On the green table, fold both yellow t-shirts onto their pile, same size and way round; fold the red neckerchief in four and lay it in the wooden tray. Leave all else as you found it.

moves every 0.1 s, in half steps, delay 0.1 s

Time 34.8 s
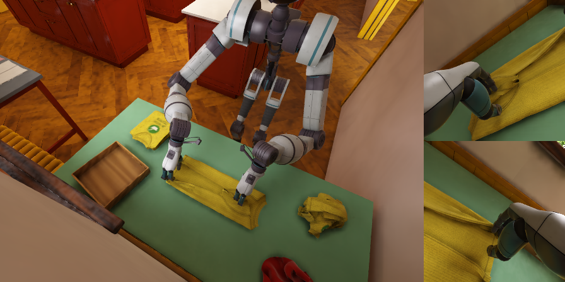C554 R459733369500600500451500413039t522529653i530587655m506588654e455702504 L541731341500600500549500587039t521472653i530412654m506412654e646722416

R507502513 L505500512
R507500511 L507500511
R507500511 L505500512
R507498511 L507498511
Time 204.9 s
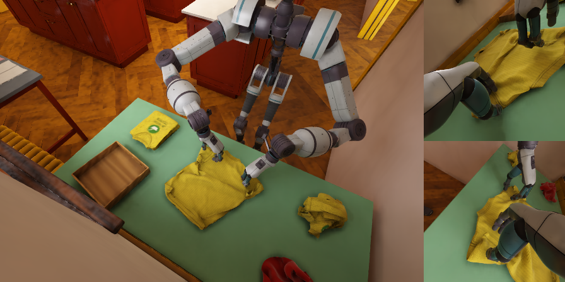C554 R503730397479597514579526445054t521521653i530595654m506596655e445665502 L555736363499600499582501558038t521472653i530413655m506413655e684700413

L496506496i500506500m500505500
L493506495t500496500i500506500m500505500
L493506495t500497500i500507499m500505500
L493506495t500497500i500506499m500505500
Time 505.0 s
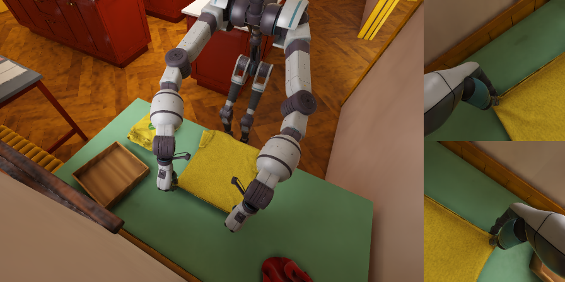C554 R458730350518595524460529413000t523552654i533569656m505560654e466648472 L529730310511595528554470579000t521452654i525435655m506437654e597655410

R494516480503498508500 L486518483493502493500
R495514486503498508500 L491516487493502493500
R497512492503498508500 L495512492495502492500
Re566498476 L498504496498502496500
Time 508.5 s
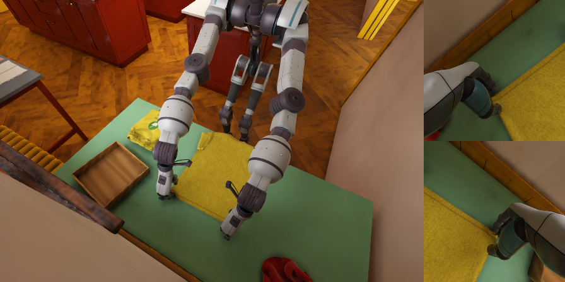C554 R456732345512596526460528413034t521531653i530585655m506585655e485648461 L526731305516596524554471579035t521470653i530415655m506415654e584653409

B551500500
B552500500
B543500500
B527500500
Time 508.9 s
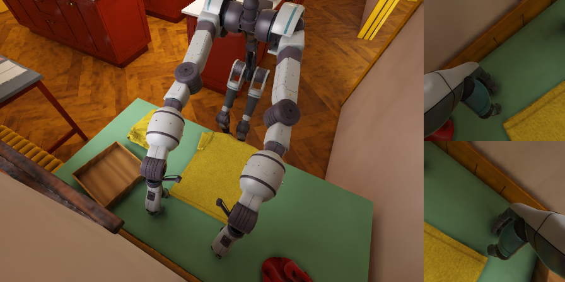C554 R445735326512595527460530413033t521531653i530583654m506585655e475648444 L515735286517595525554470578034t521470653i530416654m506415654e575653392

hold
hold
hold
hold
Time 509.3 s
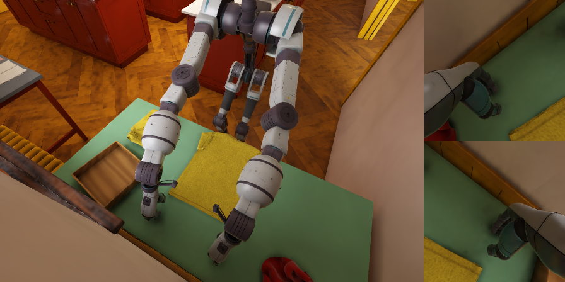C554 R445732326512596526460529413034t521531653i530585655m506585655e474648442 L515732286516596524554471579034t521470653i530415655m506415654e574653390

hold
hold
hold
hold
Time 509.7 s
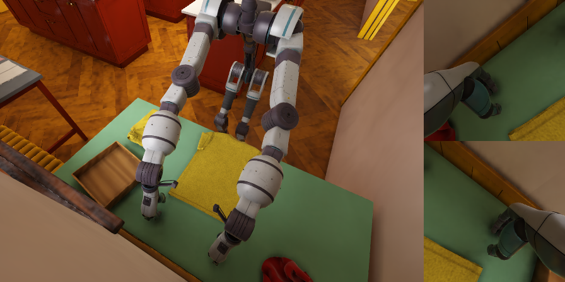C554 R444734325512596527460529413034t521531653i530585655m506585655e474648442 L514733285517596525554470579034t521470653i530415655m506415654e574653390

hold
hold
R500502498 L500502498
hold
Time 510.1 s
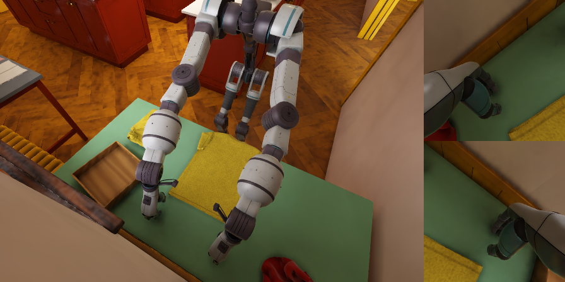C554 R445733325512596527460529413034t521531653i530585655m506585655e474648442 L514733285517596524554471579034t521470653i530415655m506415654e574653390

R500498500500498500500
R500498500498496500500e482502506
R500498498498496500500e469504511
R500500498496494500500e459506514
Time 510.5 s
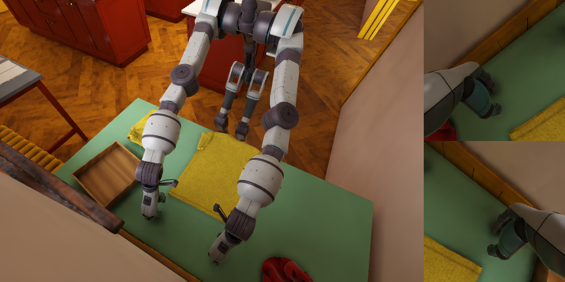C554 R445733325511596526462528412034t521531653i530585655m506585655e471648443 L514732285516596524554471579034t521470653i530415655m506415654e574653390

R504500498496492500500e453508518
R504492498494490501500
R504490502494488501500
R504486504492488501500
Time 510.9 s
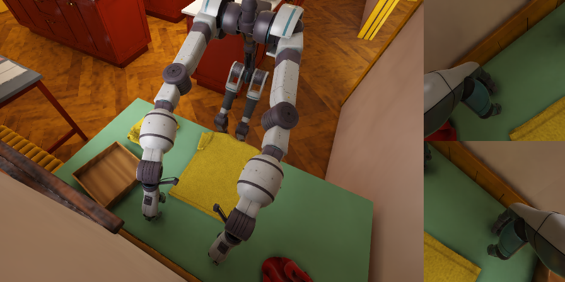C554 R445732324509597524467525409034t521531653i530585655m506585655e461649447 L514733285517596524554470579034t521470653i530415655m506415654e573653390

R507478505490488501500e431508534
R507476511490486501500e427512541
R509472515490486501500e429512542
R510468517488486501500e430508544
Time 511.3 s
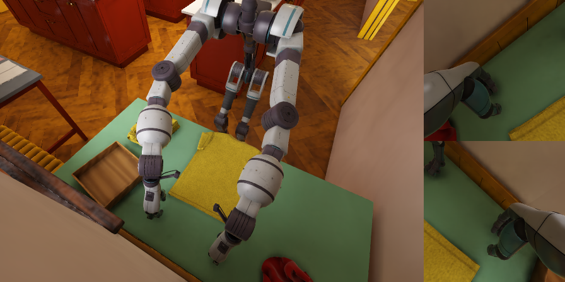C554 R447727326505598518476518405034t521531653i530585655m506585655e447651454 L514733285517596524554471579034t521470653i530415655m506415654e574653390

R512462521488488501500e432506546
R512460525488488501500e436504548
R513462529488488501500e442504547
R513462529488488501500e448504545
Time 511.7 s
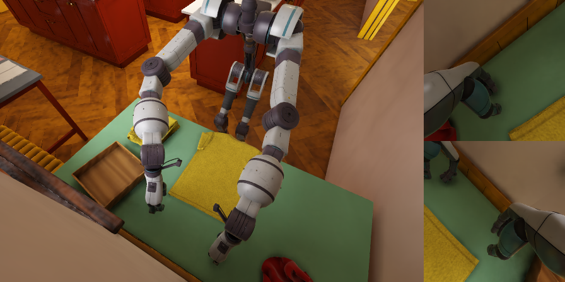C554 R449720330502600509484509402034t521531653i530585655m506585655e434652464 L514733285517596524554471579034t521470653i530415655m506415654e574653389

R513464529490490501500e455504542
R512468527492492501500
R510472523492492501500
R508476517494494501500
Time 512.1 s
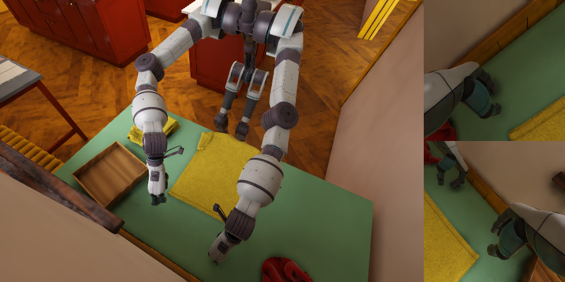C554 R451713335500600502490502401034t521531653i530585655m506585655e426652472 L514733285517596524554471579034t521470653i530415655m506415654e573653390

R505486514496496500500
R503490508
hold
hold
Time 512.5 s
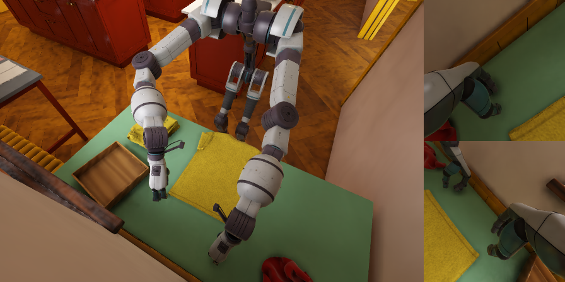C554 R452711337500600500492500400034t521531653i530585655m506585655e423652474 L514733285517596524554471579034t521470653i530415655m506415654e573653390

hold
R502500502500494500500t500498500i500502500m500502500 L502484504496502502500t500502500i500498500m500498500
R504502504500488500500 L505466510491506507500t500505500i500494500m500495500
R505502508500482500500 L512448517485508511500t500506500i500494500m500494500
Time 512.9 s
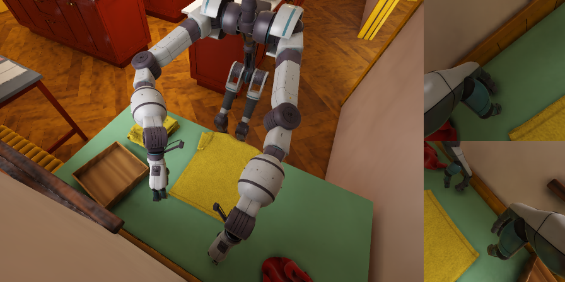C554 R452711337500600500496500400037t521529653i530586655m506587655e423652474 L514730286516596521556474578038t521471653i530413655m506413654e582654388

R509502509500480500500 L514442525481510516500t500504500m500496500
R507502509500478500500 L515442533483514516500
R505506508500478500500 L514450541487518513500
R503506508500478498500 L510456549493522511500
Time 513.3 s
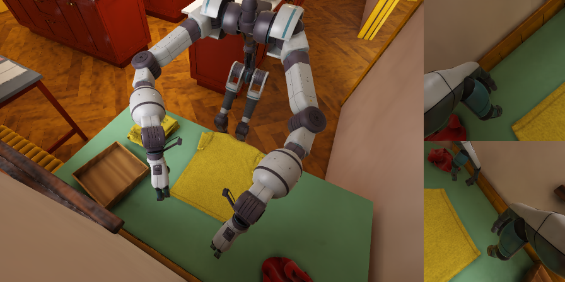C554 R454711339499600500510500401038t521529653i530587655m506587655e422653475 L517719291508599508565489575046t521475653i530409655m506409654e608658388

R505508508500480498500 L511462557499524506500e577498507
R507506505500480500500 L510464567500526504500e571494508
R507504505500480500500 L511466575500528504500e569496512
R504502504500480500500 L509466585500528504500e568498516
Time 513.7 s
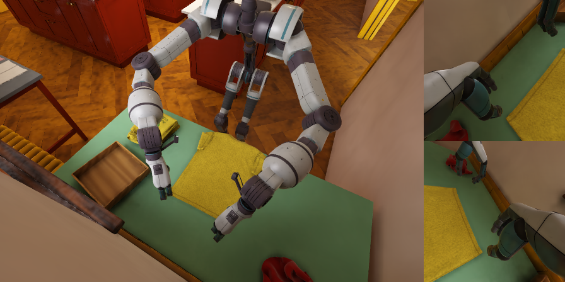C554 R455713340500600500524500403038t521529653i530587655m506587655e422654476 L518712304506600504577493563046t521475653i530409655m506409654e623658390

R503504506500482500500 L508468592500528504500e566498516
R504506504500482500500 L505472598502528504500e564498517
R504508504500482500500 L503478602502528504500e560498517
R504506504500480500500 L501476604502528504500
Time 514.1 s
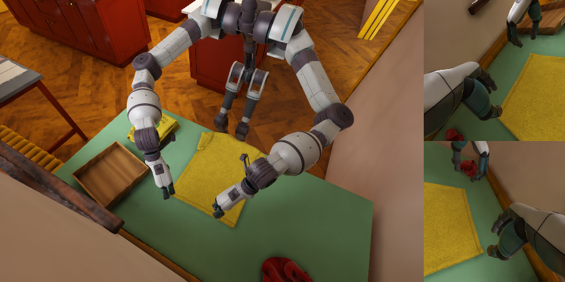C554 R456714341500600500537500407038t521529653i530587655m506587655e423656476 L519706323504600502588495547046t521475653i530409655m506409654e636657394

R502504504500480500500 L501478606500528504500
R503506506500482498500 L501484606500528504500
R504506504500482498500 L499486606500526504500
R502508504500482500500 L497490603502528502500
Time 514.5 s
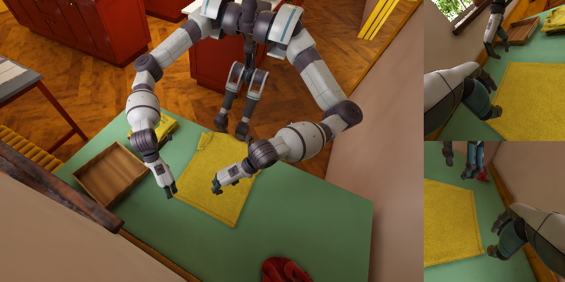C554 R456715342501600499549499413038t521529653i530587655m506587655e424657475 L519702343502600500595498530046t521475653i530409655m506409654e646657398

R502508504502480500500 L497492599502528502500e529496512
R504506504502480500500 L494498595502528502500e523496510
R504506504500482500500 L494502591502526502500
R504506504500484502500 L492504589502526502500
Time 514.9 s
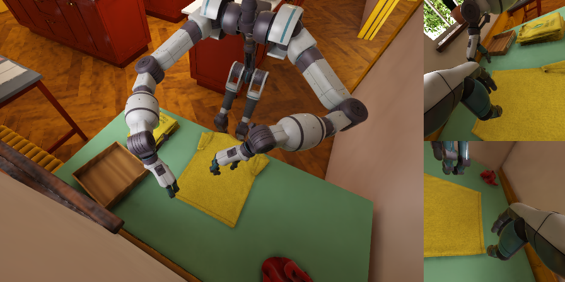C554 R457716343501600500560499420038t521529653i530587655m506587655e426658473 L518701362500600499599500512046t521475653i530409655m506409654e651657400

R503508506500484500500 L492506587502528500500
R502506504500482500500 L488508587502528500500
R502506504500482500500 L486512588502526500500
R504508504500484500500e509496489 L484516590502526500500
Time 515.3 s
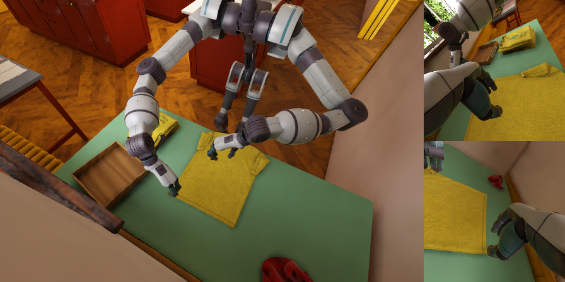C554 R457717344500600499569499428038t521529653i530587655m506587655e428659472 L516702380500600499600500494046t521475653i530409655m506409654e652659401

R506508503500484500500e509496489 L484518588502526500500
R502508504500482500500 L482520588502526500500
R502508504502482500500 L482524588502526500500e482516496
R502508504502484500500 L480526588502528500500e475516494
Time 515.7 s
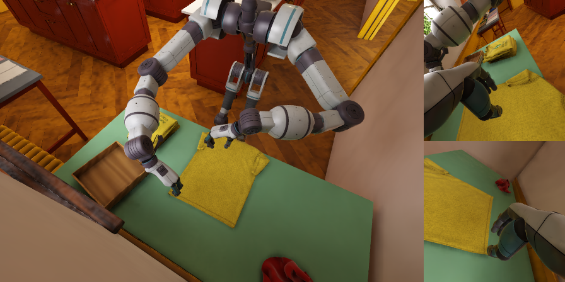C554 R458719345501600500577499437038t521529653i530587655m506587655e430659470 L513706397500600499597500476046t521475653i530409655m506409654e649662401

R504508504500484502500 L477528586502528500500
R502508504500482502500 L475532586502526500500
R505508506500482500500 L475536586502526500500
R502506504500486500500 L478530574500522500500
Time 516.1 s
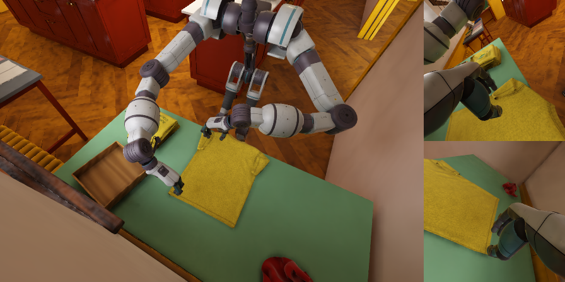C554 R459721346500600500584500446038t521529653i530587655m506587655e433659467 L508712415500600500591500458046t521475653i530409655m506409654e643667400

R502506502500490500500 L483524558500518500500
R500504500500494500500 L489514535500510500500
L495508514
hold
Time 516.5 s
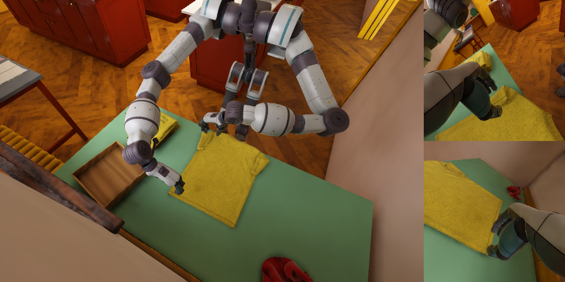C554 R459721346501600500587499451038t521529653i530587655m506587655e434659466 L506716423500600499587500451046t521475653i530409655m506409654e639670400

hold
hold
R500502500t500501500i500499500m500499500 L496504502t500496500i500503500m500502500
R500504500t501505499i499496499m500498499 L490510505t500497500i500501500m500501500
R502508500t500502500i500498500m500498500 L485518507t501492499i500504500m500502500
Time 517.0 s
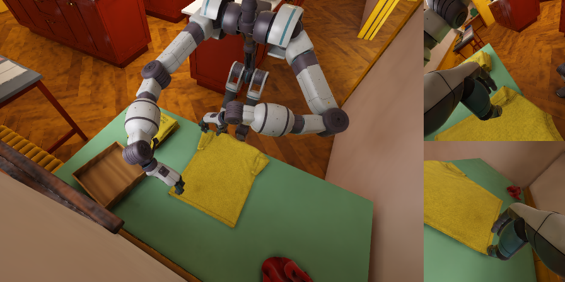C554 R459722346500600500587499451036t521530653i530586655m506586655e435659466 L505717423500600500587500451042t521473653i530411655m506410654e638671400

R500510500502500502500t500504499i500497499m500498499 L481522508t500498500i500501500
R500512500t501509498i500495499m500497499 L481524508t500499500
R500514500t500499500i500500501m500499500 L480524506t500492498i500506499m500503499
R500516500t500501500i500499500 L484526505t500501500i500502500m500501500
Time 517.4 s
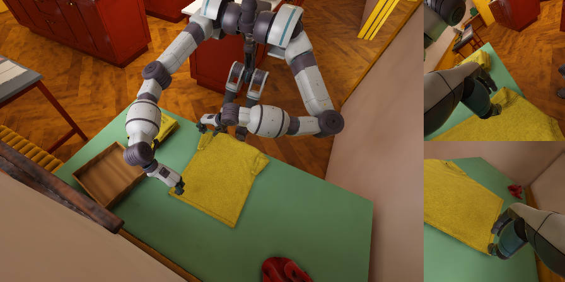C554 R459724346500600501587501451026t522537652i530581654m506584654e436660466 L501721425500600500587500451036t522469653i530413654m506411654e634674400

R500518500t499495502i500503501m500501501 L487526507t500498500
R500518498t500497501 L492528505t500505501m500501501
R502518500 L494528503
R502518500t500499500 L496528500502500500500
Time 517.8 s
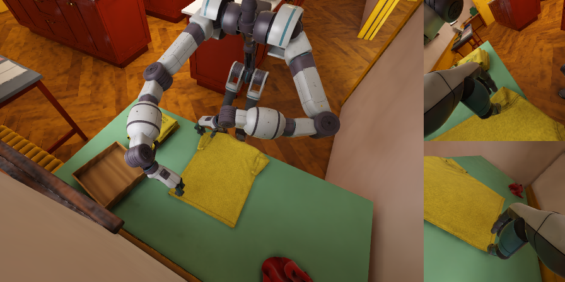C554 R459727346500600501587500451032t521532653i530584655m506585655e437662465 L499727426500600500587500451036t522470653i530414655m506413655e633677401

R500520500 L496528502t500501500e498506502
R500524500 L498530502
R500524500 L500530500
R500520500 L500524500
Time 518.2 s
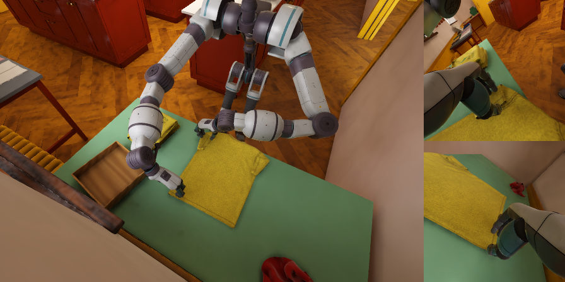C554 R460732346500600501587501451033t521532653i530584655m506585655e438664465 L499733426500600501587500451036t522470653i530414655m506413655e632679402

R500516498 L500518500
L500510500
hold
hold
